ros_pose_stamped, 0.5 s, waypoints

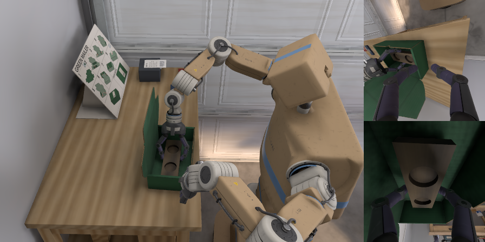R 460 -22 858, -1 42 -91, -100 -1 1, 58, tips 0 -40 146, 0 34 146. L 399 182 951, 22 -50 -84, 13 86 -49, 28, tips 0 22 146, 0 -22 146. Base. Camera 352 833 1825, 6 -74 -67, -100 -9 1
right_pose: {position: {x: 0.4604, y: -0.0217, z: 0.8584}, orientation: {x: -0.692, y: 0.689, z: 0.156, w: 0.149}}
right_gripper: {position: 0.0580}
right_thumb: {thumb_x: 0.0000, thumb_y: -0.0404, thumb_z: 0.1457}
right_index: {index_x: 0.0000, index_y: 0.0342, index_z: 0.1462}
left_pose: {position: {x: 0.3989, y: 0.1823, z: 0.9512}, orientation: {x: 0.033, y: 0.957, z: -0.258, w: 0.125}}
left_gripper: {position: 0.0278}
left_thumb: {thumb_x: 0.0000, thumb_y: 0.0224, thumb_z: 0.1462}
left_index: {index_x: 0.0000, index_y: -0.0220, index_z: 0.1465}
base: {forward: 0.0000, left: 0.0000, turn_left: 0.000}

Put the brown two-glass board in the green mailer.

right_pose: {position: {x: 0.4613, y: -0.0216, z: 0.8406}, orientation: {x: -0.691, y: 0.690, z: 0.154, w: 0.151}}
right_gripper: {position: 0.0435}
right_thumb: {thumb_x: 0.0000, thumb_y: -0.0219, thumb_z: 0.1427}
right_index: {index_x: 0.0000, index_y: 0.0082, index_z: 0.1392}
left_pose: {position: {x: 0.3988, y: 0.1831, z: 0.9510}, orientation: {x: 0.030, y: 0.958, z: -0.255, w: 0.125}}
left_gripper: {position: 0.0281}
left_thumb: {thumb_x: 0.0000, thumb_y: 0.0221, thumb_z: 0.1462}
left_index: {index_x: 0.0000, index_y: -0.0225, index_z: 0.1467}
base: {forward: -0.0001, left: 0.0004, turn_left: 0.000}
